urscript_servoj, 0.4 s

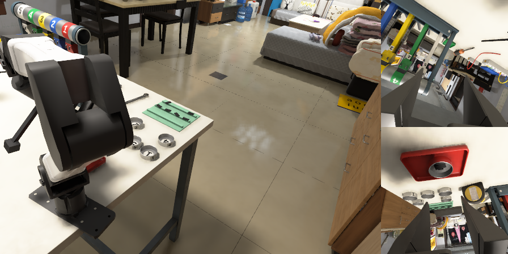R joints 67 -42 140 66 127 64, 180 -199 94, 63 -4 -77, 5 100 -1, 58. L joints -27 -62 141 44 60 1, 258 305 176, 87 -11 -47, -3 96 -28, 75. Camera -192 -645 511, 77 29 -56, 43 -89 14
servoj([1.1652, -0.7248, 2.4482, 1.1497, 2.2122, 1.1184]) # right
rq_move(57) # right
servoj([-0.4722, -1.0826, 2.4682, 0.7607, 1.0472, 0.0098]) # left
rq_move(0) # left

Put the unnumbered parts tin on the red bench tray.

servoj([1.1650, -0.7260, 2.4379, 1.1595, 2.2118, 1.1179]) # right
